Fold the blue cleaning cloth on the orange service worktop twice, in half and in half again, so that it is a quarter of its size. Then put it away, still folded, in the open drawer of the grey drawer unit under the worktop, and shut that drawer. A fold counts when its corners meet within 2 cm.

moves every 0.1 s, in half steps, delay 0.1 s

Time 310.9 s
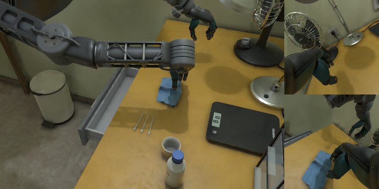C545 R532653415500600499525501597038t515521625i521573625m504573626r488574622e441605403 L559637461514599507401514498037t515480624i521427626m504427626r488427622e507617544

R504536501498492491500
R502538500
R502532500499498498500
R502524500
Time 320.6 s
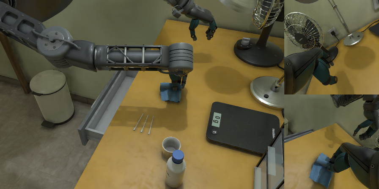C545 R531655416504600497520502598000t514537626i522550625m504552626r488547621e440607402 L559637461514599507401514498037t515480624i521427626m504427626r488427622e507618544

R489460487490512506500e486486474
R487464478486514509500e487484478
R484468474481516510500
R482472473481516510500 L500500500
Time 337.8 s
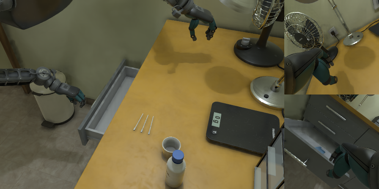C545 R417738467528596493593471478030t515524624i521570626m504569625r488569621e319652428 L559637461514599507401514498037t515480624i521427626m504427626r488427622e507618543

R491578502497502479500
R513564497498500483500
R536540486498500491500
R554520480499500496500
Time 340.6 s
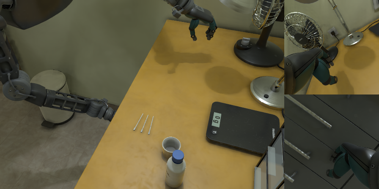C545 R491754441548587488584450479031t515524624i521570626m504572626r488570621e377671430 L559637461514599507401514498037t515480624i521427626m504427626r488427622e507618543

R498500500m500499500
R489498504
R475496509
R451494517
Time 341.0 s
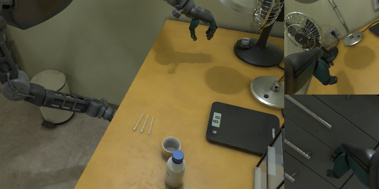C545 R490754442548587489584450479030t515524624i521570626m504570626r488570621e376671430 L559637461514599507401514498037t515480624i521427626m504427626r488427622e507618544

R431490523
R419488528
R419488528
R435490524
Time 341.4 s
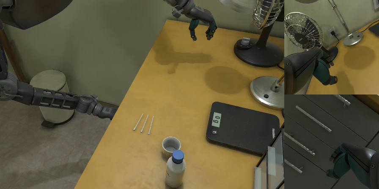C545 R475752447548587488584450479030t515524624i521570626m504570626r488570621e363671430 L559637461514599507401514498037t515480624i521427626m504427626r488427622e507618544

R455492516
R478496507
hold
R500500500
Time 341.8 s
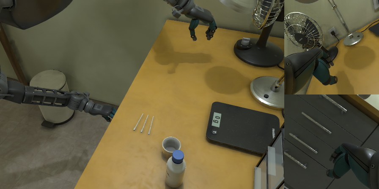C545 R467750449548587488584450479030t515524624i521570626m504570626r488570621e354669429 L559637461514599507401514498037t515480624i521427626m504427626r488427622e507618543

hold
hold
hold
hold
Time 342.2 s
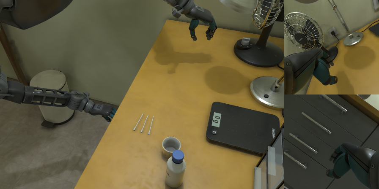C545 R467750450548587488584450479030t515524624i521570626m504570626r488570621e354669429 L559637461514599507401514498037t515480624i521427626m504427626r488427622e507618543

hold
hold
hold
hold
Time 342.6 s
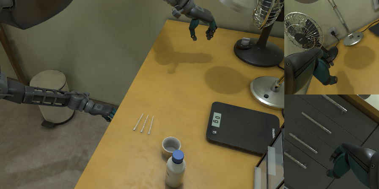C545 R467750450548587488584450479030t515524624i521570626m504570626r488570621e354669429 L559637461514599507401514498037t515480624i521427626m504427626r488427622e507618544

done
